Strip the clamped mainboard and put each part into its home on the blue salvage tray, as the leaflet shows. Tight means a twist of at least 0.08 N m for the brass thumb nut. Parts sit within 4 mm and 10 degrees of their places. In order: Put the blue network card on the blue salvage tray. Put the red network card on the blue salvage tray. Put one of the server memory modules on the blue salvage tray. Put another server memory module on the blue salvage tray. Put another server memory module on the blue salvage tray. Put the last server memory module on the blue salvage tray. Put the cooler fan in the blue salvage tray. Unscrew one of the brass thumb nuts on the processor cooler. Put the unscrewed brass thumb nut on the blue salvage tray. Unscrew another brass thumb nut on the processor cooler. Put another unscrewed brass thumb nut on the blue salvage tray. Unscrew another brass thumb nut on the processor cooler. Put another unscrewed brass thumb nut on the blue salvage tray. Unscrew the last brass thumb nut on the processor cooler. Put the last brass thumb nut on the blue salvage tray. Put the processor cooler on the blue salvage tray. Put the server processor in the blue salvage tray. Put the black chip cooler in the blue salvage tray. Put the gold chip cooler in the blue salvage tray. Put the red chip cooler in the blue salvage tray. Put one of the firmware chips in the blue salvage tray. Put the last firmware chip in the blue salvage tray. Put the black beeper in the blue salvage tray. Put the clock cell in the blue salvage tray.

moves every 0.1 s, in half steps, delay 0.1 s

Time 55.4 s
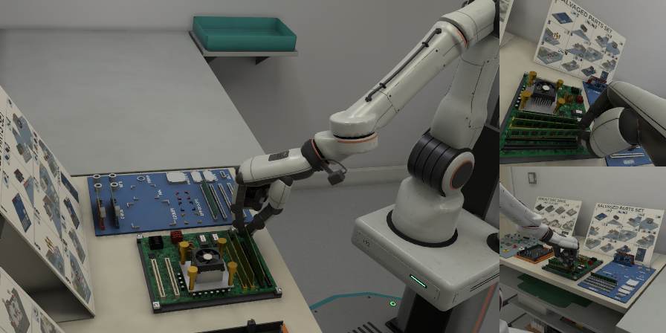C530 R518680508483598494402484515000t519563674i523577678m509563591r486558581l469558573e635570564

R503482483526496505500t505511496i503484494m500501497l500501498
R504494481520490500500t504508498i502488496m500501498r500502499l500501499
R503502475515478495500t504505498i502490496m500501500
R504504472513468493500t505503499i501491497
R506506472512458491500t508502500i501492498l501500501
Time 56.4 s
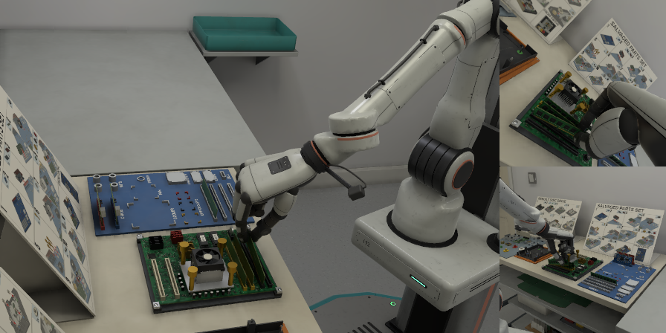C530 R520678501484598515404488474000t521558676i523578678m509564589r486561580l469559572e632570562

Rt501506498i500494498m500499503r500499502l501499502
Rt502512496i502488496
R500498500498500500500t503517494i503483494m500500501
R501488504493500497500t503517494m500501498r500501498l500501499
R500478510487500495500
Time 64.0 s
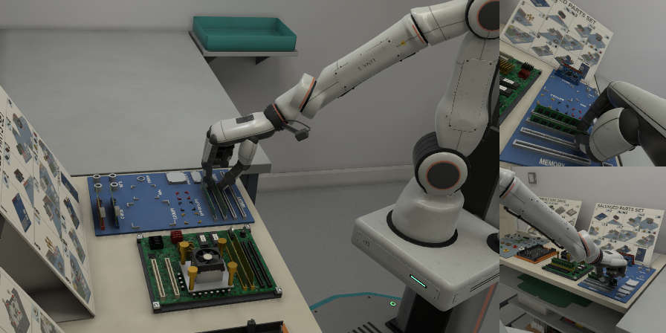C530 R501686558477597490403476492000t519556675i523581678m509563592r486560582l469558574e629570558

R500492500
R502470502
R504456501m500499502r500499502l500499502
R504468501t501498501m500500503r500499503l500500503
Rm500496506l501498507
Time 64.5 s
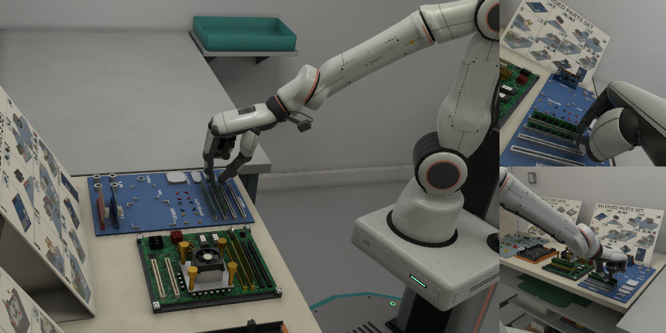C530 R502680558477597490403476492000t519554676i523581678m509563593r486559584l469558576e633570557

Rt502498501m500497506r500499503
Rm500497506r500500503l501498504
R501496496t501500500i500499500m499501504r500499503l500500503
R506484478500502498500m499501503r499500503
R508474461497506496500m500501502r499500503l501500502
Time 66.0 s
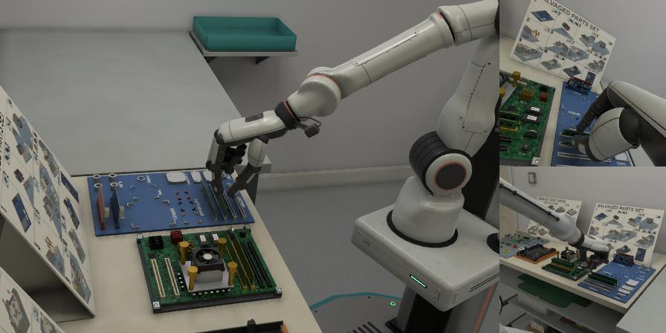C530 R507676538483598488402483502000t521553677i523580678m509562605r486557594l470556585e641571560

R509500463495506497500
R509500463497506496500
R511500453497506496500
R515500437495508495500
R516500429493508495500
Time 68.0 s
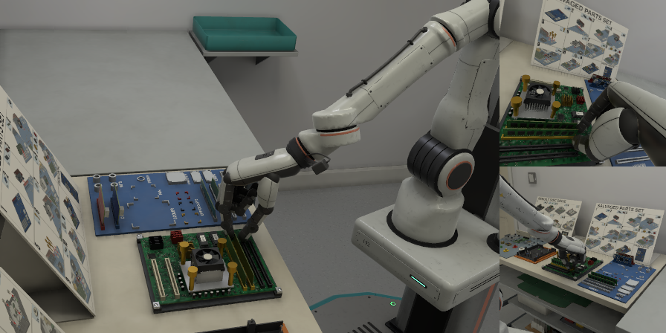C530 R514683510486597482402489517000t521553677i523580678m509562605r486557594l470556585e633570562

hold
R501500496
hold
Ri500499500
Rt500502500
R497500496t500504500
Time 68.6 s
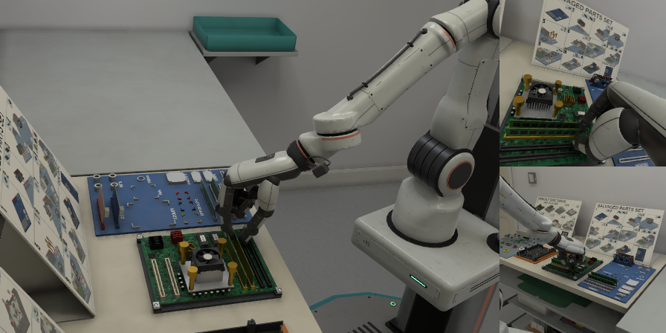C530 R514684509486597482402489517000t521553676i523581679m509562605r486557594l470556585e632570561

Rt500504500
R497500496t500505500
Rt500501499i500498499
Rt501511496i502488496m500500498r500500498l500500498
Rt503525490i505474490m500500495r500500496l500500496
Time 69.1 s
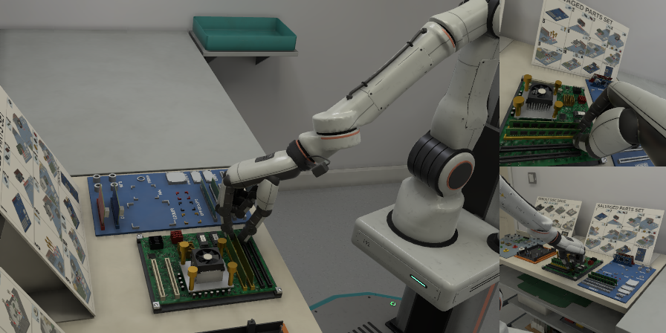C530 R514684509486597482402489517000t521555677i523581678m509562605r486557594l470556585e632570561

R500496490504498501500t505537483i508462482r500500496l501500496
R503488485509498502500t505536482i508461479m500500495r500500496l501501496
R504480481513498505500t505534483m500500496r500500496l501501496
R504472481514498507500m500500496r500500496
R505474483509498504500t506534483m500500496r500501496l500501497
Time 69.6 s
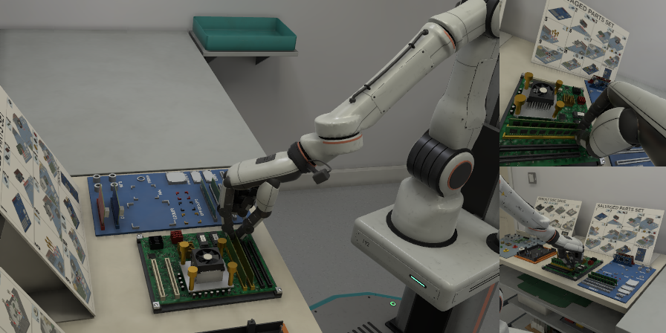C530 R514682508484598490402486516000t521563674i523577678m509562598r486557587l470557578e631570561

Rm500500496r500501496l500501497
Rm500500496r500501496l500501497
Rm500500496r500501496l500501497
R499496488500498502500t505531485i507463482m500500496
R499486486513498503500t505524489i506470486m500501496r499502498l500501498
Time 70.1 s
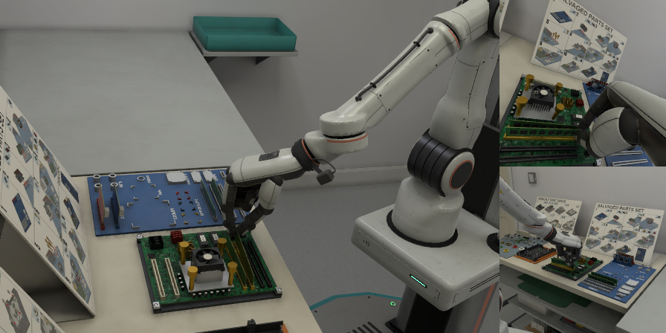C530 R514680508483598493403485516000t520563674i523577678m509562592r486558581l469558574e631570562

R498476482524496505500t503518493i504477490m500501497r499502498l500501498
R502482479523494503500t503510496i503483493m500501497
R503494477518488500500t502506498i502487496m500501499r500502499
R504502473516478497500t503504499i502489497
R506506470515468493500t506502500i502491497
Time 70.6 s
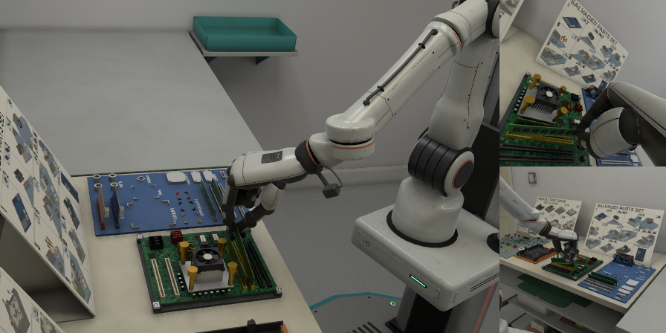C530 R513676505481598510402480507000t517562674i523578678m509564588r486560579l469560571e628570560

R507506474512458491500t508502500i501493497l500500501
R506504478511454492500t505502499i500495498m500500501
R503502487507468494500t503503499i500496499r499500501
Ri501497499m500499502l501499501
R502500500r500500501
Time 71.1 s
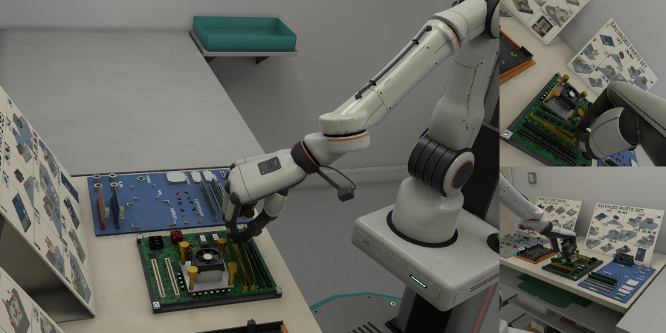C530 R515678500483597515404488474000t521558676i523578678m509564589r486561580l468560572e628570559

Ri500497499m500499502r500499501l501499502
Rt501506498i500495498m500500502r500499502
Rt502511496i502489496m500500502
R500498500498500498500t503517494i503484494m500500501
R499490504491502498500m500500499r500501498l501500499
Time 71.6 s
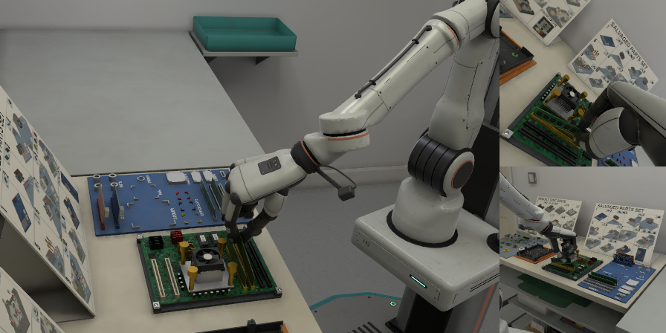C530 R515678500484598514404488474000t521559675i523578678m509563592r486560582l469558574e628570560

R498480511485502497500m500501498l501501498
R498478519483500495500t502512496i502487496m500501497
R497484523480500494500t501511496i501489496r500501498l500501499
R497490525478502494500t501509497i501490497
R498490527479502496500t502511496i502489496
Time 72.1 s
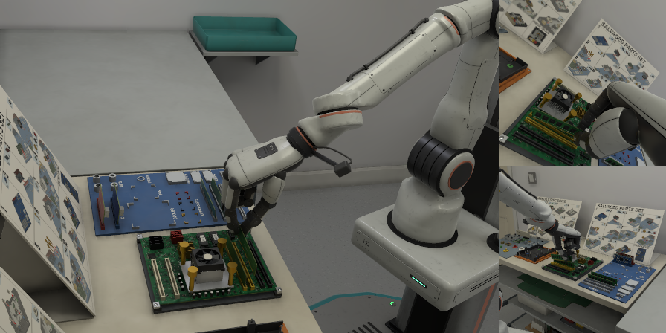C530 R515674502488599500404488476000t521559675i523577678m510564589r486561580l469560572e633570562

R495490536483500497500t502513495i502487495
R490494551490500500500t502515494i502485494
R490498561494502501500t502516494i502484494
R491500565496502501500
R493500565496500501500i503485494
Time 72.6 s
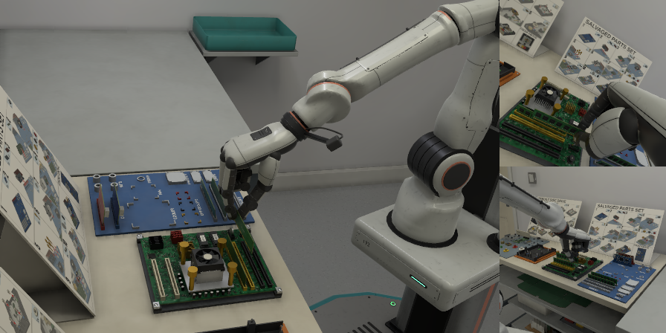C530 R513673514489599488403486478000t521559675i523577678m510564589r486561579l469560572e639571563

R491500565
R490500568498500502500
R492502567496500503500
R491502573496500503500
R488500586496500503500
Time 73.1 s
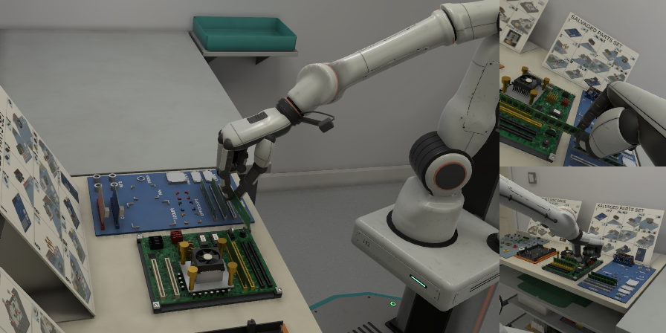C530 R511673531487598484404484478000t521560675i524577678m510564589r486561579l469560572e643571560

R486502597496500503500
R483510606495502503500
R485524601494502501500
R491544573498500500500
R496558538500498500500
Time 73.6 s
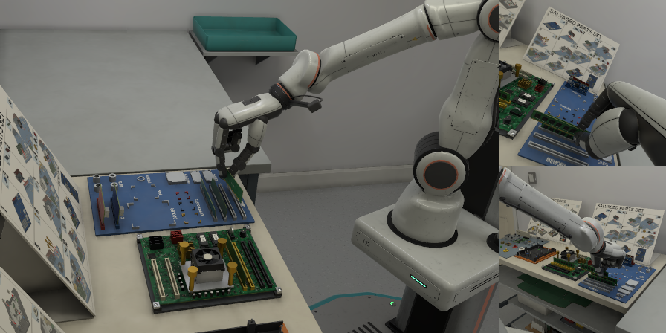C530 R507676557484596478404480480000t521560675i524577678m510564589r486561579l469560572e635570556

R499542515
R499516504
R502500498502500502500
Rt502511496i501491497
Rt501506498i500496499
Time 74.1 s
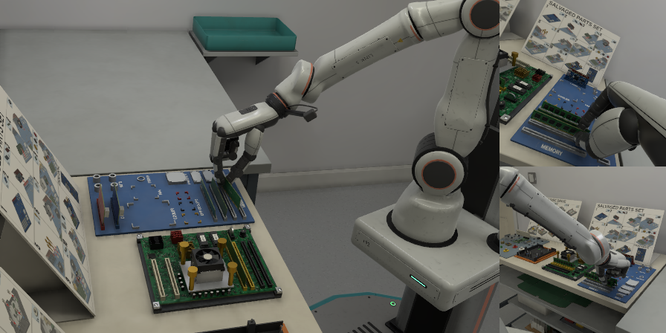C530 R506683560484596478404479479000t521560675i524577678m510564589r486561579l469560572e627570558

hold
R502500502496502499500i500494498
R503502504492504500500
R503504504490504500500
R500504502490504500500
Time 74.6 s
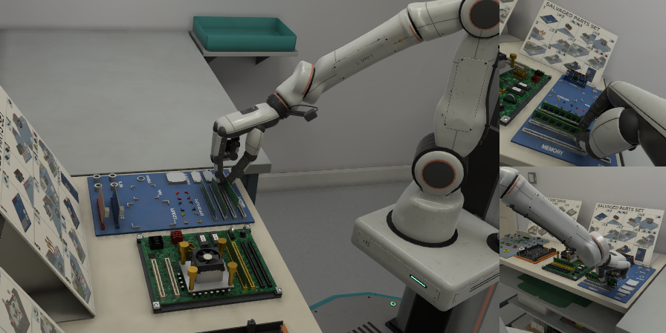C530 R507683560484595475404479482000t521559675i523578678m510564589r486561579l469560572e627570559

R498506500
R496506499
R498506498502500500500
R498504500504500501500
R500504500507502503500
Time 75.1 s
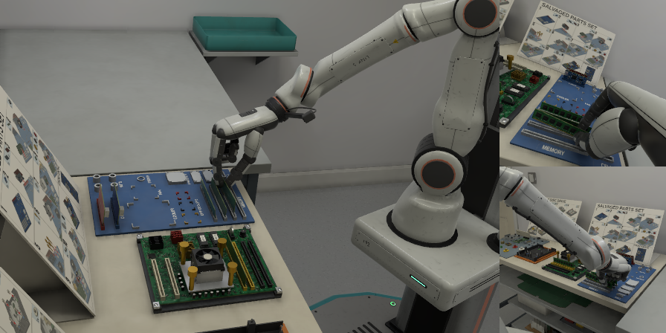C530 R506685560483595472404478484000t521559675i523578678m510564589r486561579l469560572e624570559

R502504500509502502500
R504502497511500504500
R503500495513500503500
R503502495511502504500
R501502496511502504500
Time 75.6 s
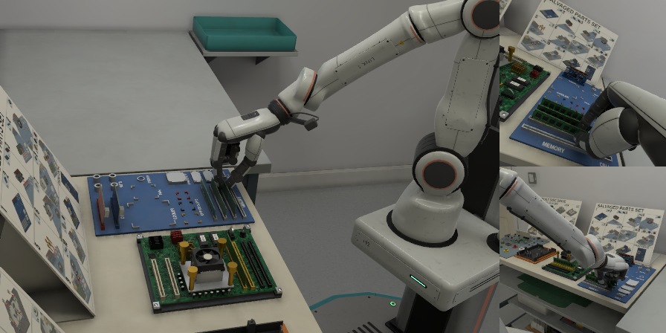C530 R506686560481596482404477482000t521559675i523578678m510564589r486561579l469560572e627570558

hold
hold
hold
Rt500503499i500497499
Rt500499500i500499500
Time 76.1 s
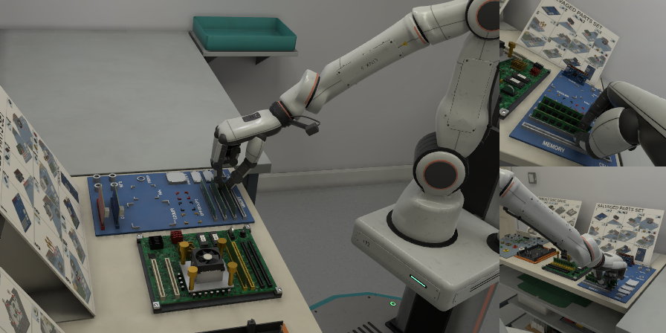C530 R506686560479597485404477482000t521559675i523578678m510564589r486561579l469560572e629570558

Ri500501500
Rt500499500i500502500
Rt500498500i499503500
hold
Ri500501500
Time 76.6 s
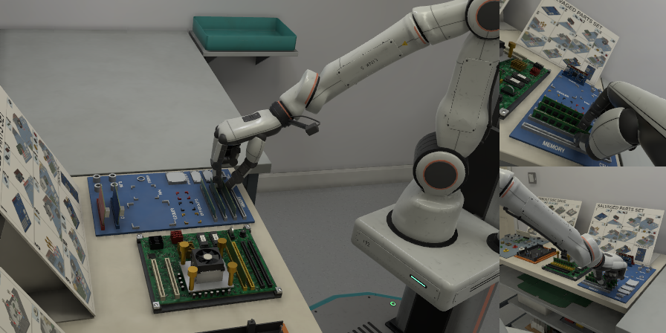C530 R506686560479597485404477482000t521557675i523581678m510564589r486561579l469560572e629570558

hold
hold
Rt501498500
hold
hold
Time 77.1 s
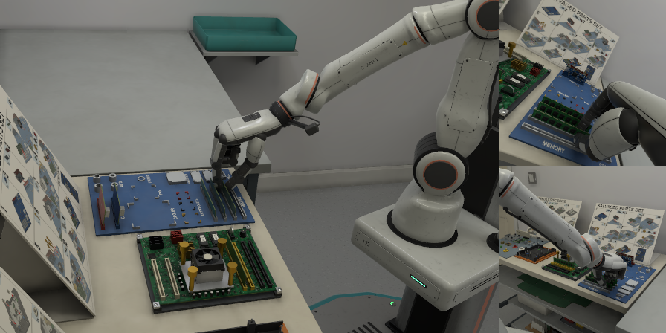C530 R506686560479597485404477482000t521556675i523581678m510564589r486561579l469560572e629570558

hold
R502474500t500498501
R504454501
R504462501t500498501m500500503r500499502l500499502
Rt500498500m500498509r500497509l501497507
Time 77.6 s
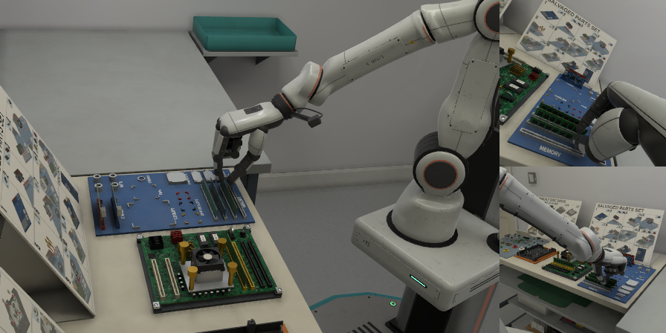C530 R507680560479597485404476482000t521554676i523581678m510564589r486561579l469560572e633570557

Rt500498500m500499506r500498506l501498505
Rt500498501i500501500m499499509r500496506l501498508
R499496496t500498501m499499509r500498508l501498507
R500482471502498500500t500499500i500499500m499499507r500499506l501499505
R504470442502498498500t500501500m500500504r500501505l501500503
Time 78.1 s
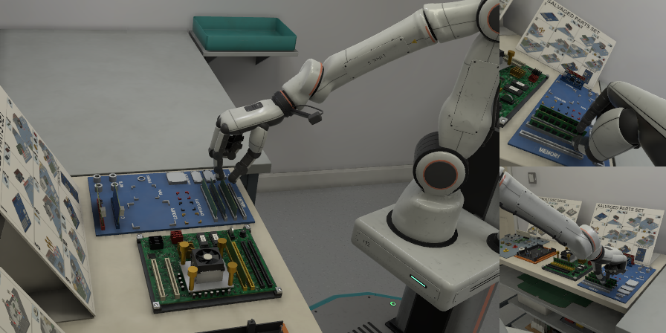C530 R507679559479597485404477482000t521551677i523582678m509562603r486556591l469555583e635570556

R507476415503498495500t500502500i499499500m500500501r500501500l501500500
R507490396503498493500m500500499l500500499
R506498403503498495500t500501500m500500501r500500501l500499500
R505498417501498496500r500500501l500500501
R505498427499498496500t500499500
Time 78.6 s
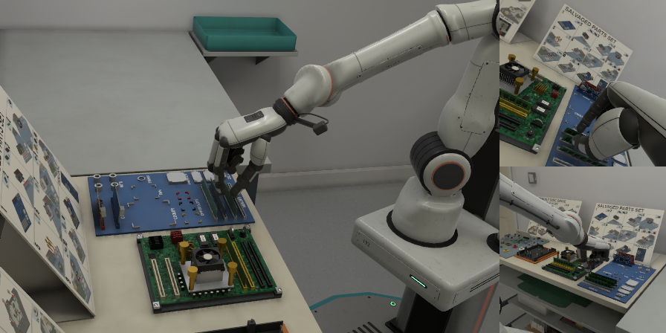C530 R508676536484598489404482479000t521553677i523581678m509562605r486557593l470555584e641571559

R503498428499498496500
R504496430499498496500
R506496431499498496500
R506498429501498496500
R505500425
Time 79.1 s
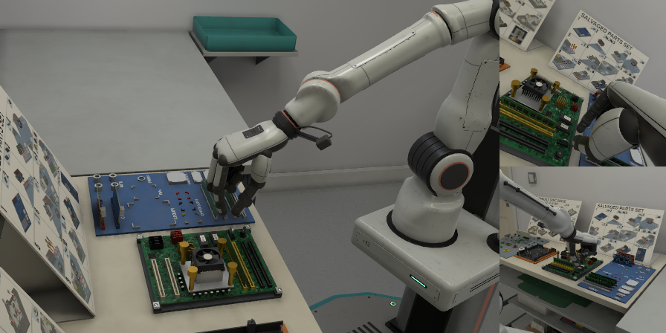C530 R509676518488599490403486478000t521552677i523581678m509562606r486557594l470555585e637571561

R507506417501498496500
R507508425
R502504461
R500500492
hold
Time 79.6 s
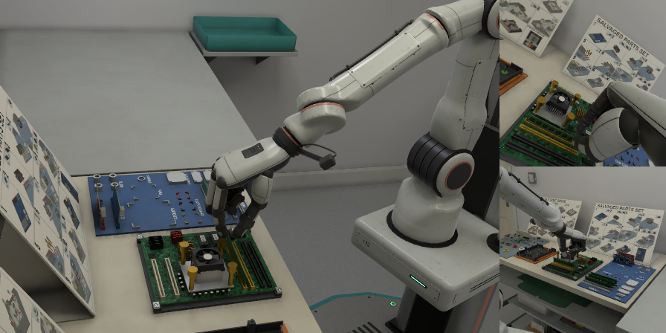C530 R510677502491599492403489477000t521552677i523581678m509562606r486557594l470555585e630570560

hold
hold
R502514502
R502528502
R502530502
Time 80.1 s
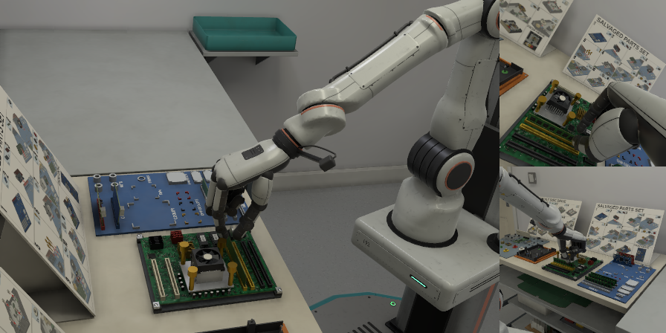C530 R510679502491599491403489477000t521552677i523581678m509562606r486557594l470555585e629570560

R500522502
R500510502
hold
hold
hold
hold
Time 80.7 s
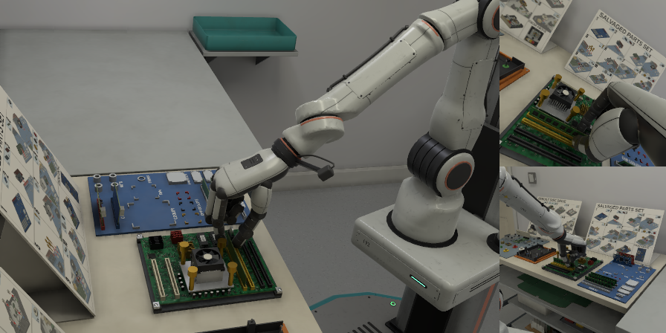C530 R510683502491599491403489477000t521552677i523581678m509562606r486557594l470555585e627570559

Rt500505500i500495500
hold
Rt500505500i501495500
Rt500500499i500497500
Rt501509497i502490497m500500498r500500498l500500498
Rt502519493i503481492m500499495r500500496l501500496
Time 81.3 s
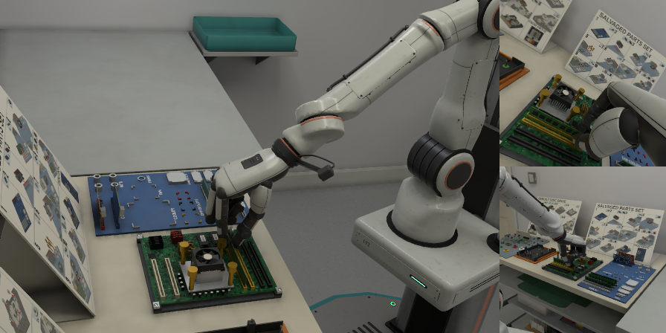C530 R510683502491599491403489477000t521555676i523577679m509562606r486557594l470555585e627570559

Rt503526490i505475488r500500496l501501496
Rm500500495r500500496l501501496
R504494497504500501500m500500495r500500496l501501496
R505484493513500503500r500500496
R504476489520500506500t503523491i505475489m500500496r500501496l500501497
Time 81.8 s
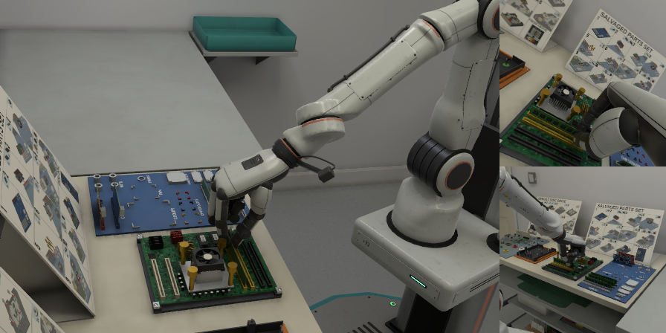C530 R511683502490599494403489477000t521559675i523576678m509561598r486557587l470557578e627570559

R500474490513500505500i505474489m500500496r499501496l500501497
hold
Rm500500496r499501496l500501497
R500500502500500500500
Rm500501497r500502498l500501498
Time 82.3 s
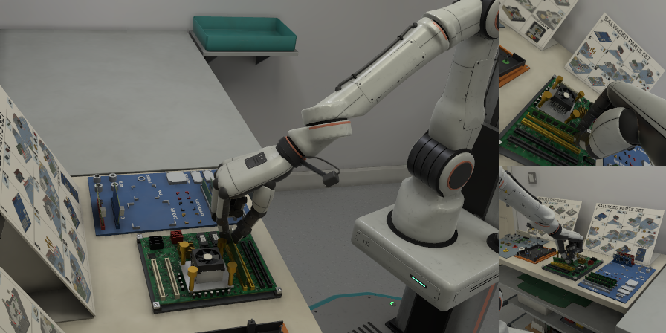C530 R510680501488599502404488476000t521559676i523575678m509562592r486558582l469558574e627570559

hold
Rt503522492i504476490m500502498r500502499l500501499
Rt503520493i504477491
Rt503519493i504479491r499502499
R500484502496500499500t503518493
R500470508491500498500i504480492
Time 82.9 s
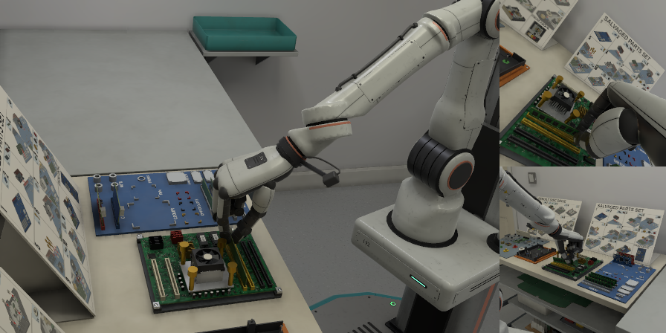C530 R510680501487599502404488476000t521558676i523575678m509564589r486561580l469560572e627570559

R499466523487500499500t502517493i503481492
R499472535487502497500t502517494
R499476543485502497500
R499484553487500499500
R500494567
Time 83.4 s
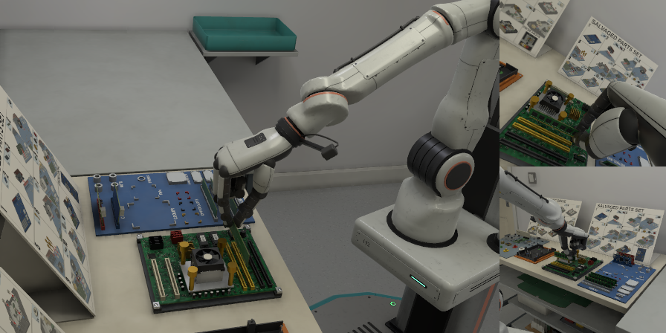C530 R511673507490599491403488478000t521558676i523575678m509564589r485561580l468560572e634570562

R502498575496500501500
R502500577496500501500
R500500578496500501500t503517494i503482493
R500502580496500501500
R501502582496500503500
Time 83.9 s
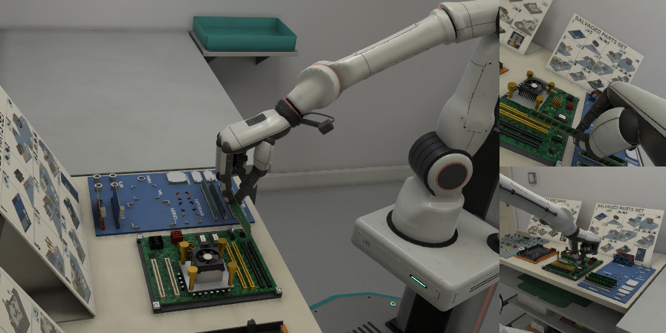C530 R511672526489598485403486478000t521558676i523575678m509564589r485561580l468560572e642571561

R501500594496500503500
R503502610496500503500
R502512614494500501500
R500524608494500501500
R500544578
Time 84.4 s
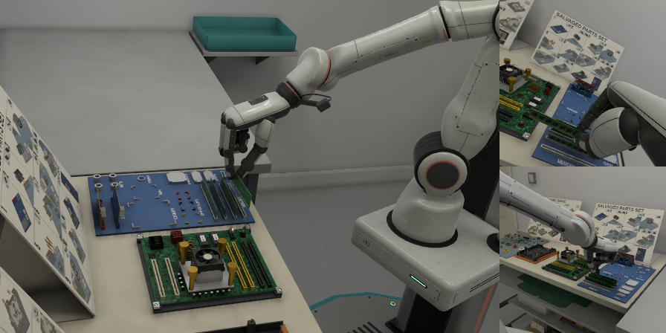C530 R512672552486597479404482479000t521558676i523575678m509564589r485561580l468560572e640571555

R500560541
R501548514502500500500
R501518504
hold
hold
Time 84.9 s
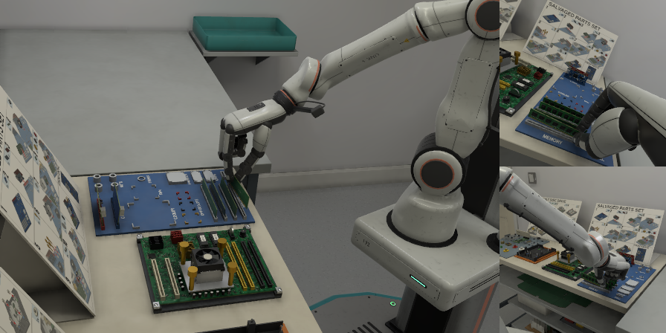C530 R511682563485596477404480479000t521558676i523575678m509564589r485561580l468560572e630570557

R500502500497500496500
R500504502495500495500
R498506502
R498506498
R498506498502502502500
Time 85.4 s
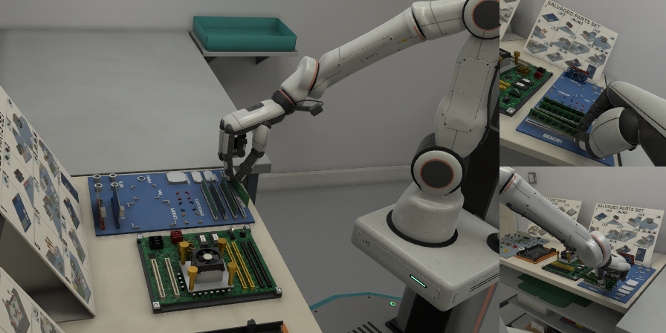C530 R511683563487596475404482480000t521558676i523575678m509564589r485561580l468560572e629570558

R500506500
R502506500507500503500
R502504500511500504500
R501502496511502504500
R503502495511502504500
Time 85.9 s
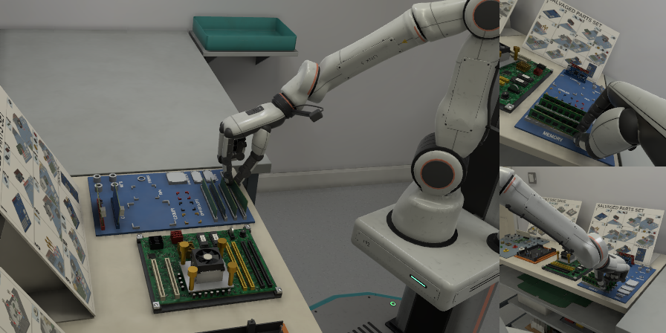C530 R511685564485597480404481480000t521558676i523575678m509564589r485561580l468560572e630570558

R503504495511500504500
R501502496511500504500
R501502496
hold
hold
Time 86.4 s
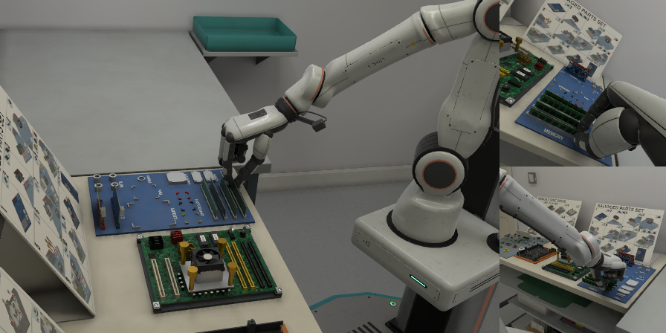C530 R511686563482598489404480479000t521558676i523575678m509564589r485561580l468560572e633570557

Rt502512496i502486495
Rt501504499i501495499
Rt500499500i500501500
Rt500499500
Rt500498500i500502500
Rt500498500i499502500
Rt500497500i499503500
hold
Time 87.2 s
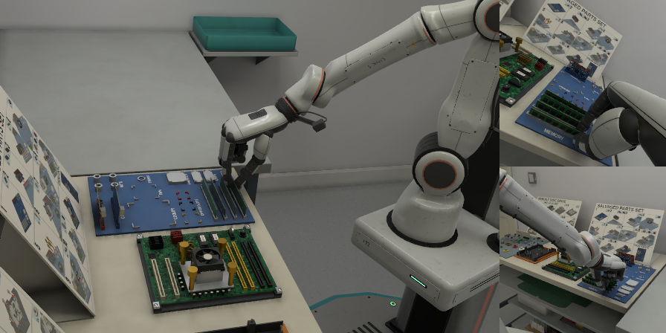C530 R511686563482598489404480479000t521555676i523578678m509564589r485561580l468560572e633570557

Ri500503500m500498504r500498503l501498503
Rm500497506r501497505l501497504
Rm500499504r501495506l501496505
Rt501499500m500500509r501498508l500498507
Rr500500506l501499505
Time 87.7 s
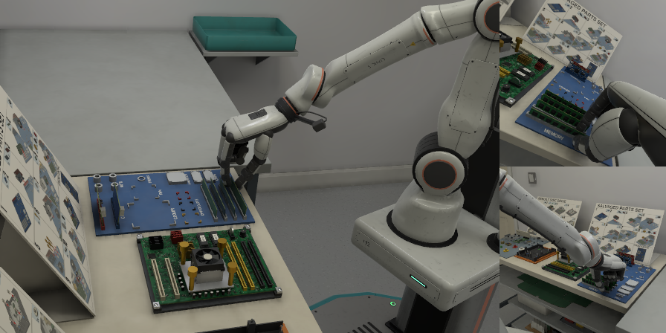C530 R511686563482598489404480479000t521553676i523581678m509561594r486558584l469557576e633570557

Rt500499500m500500507r499501505l501501504
Rl501500502
hold
R500490500
R502468502
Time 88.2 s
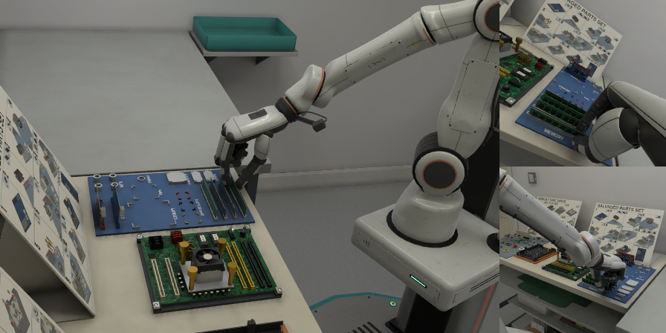C530 R511686563482598489404480479000t521552676i523581678m509562603r486557592l470556583e633570557

R504456501m500500501
R502470500m500500502r500500501l500500501
R500492500r500500502
Rl501500502
Rl501500501
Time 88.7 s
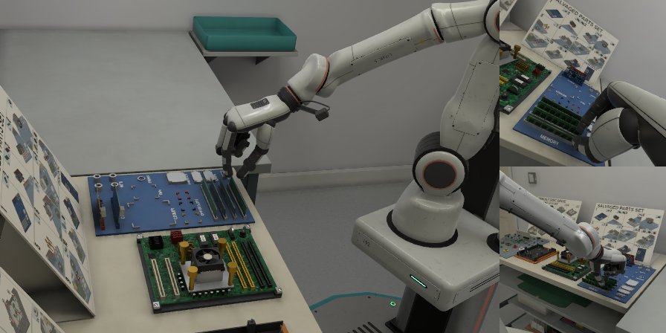C530 R512679563482598489404480479000t521552676i523581678m509562604r486557593l469555583e638571555

Rt500499500i499503500m500500501
Rt500488503i499516503m499500512
Rt499465504i502536504m498511539
Rt500446501i506550501m496548564
Rt500447496i506543497m500578557
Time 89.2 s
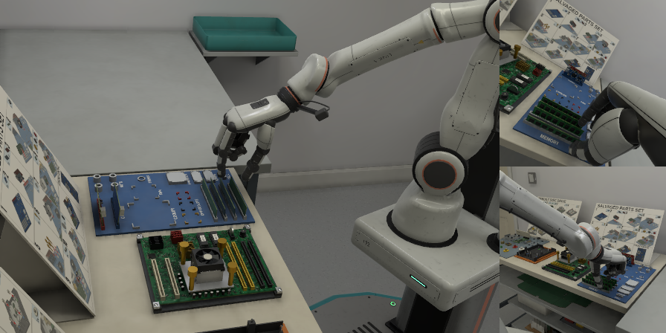C530 R512679563482598489404480479036t521529680i523607682m507565633r486557594l470555584e638571555

Rt501465495i504530496m502575531
Ri506517496m503539505
Rm502516500
Rm500505500
R499488496t500504501i502498500m500494501
